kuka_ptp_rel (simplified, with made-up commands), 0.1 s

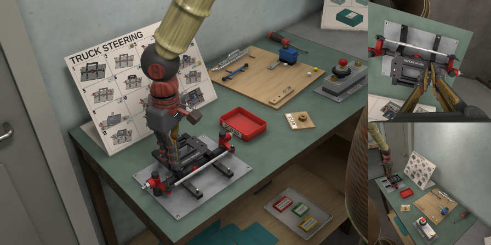R joints -47 33 37 79 0 31 25, 436 441 958, -1 0 -100, -38 93 0, 8. Torso joints 415. Base. Camera -200 773 1621, 68 -40 -61, -55 -83 -7

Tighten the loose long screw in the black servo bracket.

PTP_REL {A1 -0.03, A2 0.07, A3 -0.05, A4 -0.08, A5 0.10, A6 0.05, A7 8.28}
GRIP(8.2)
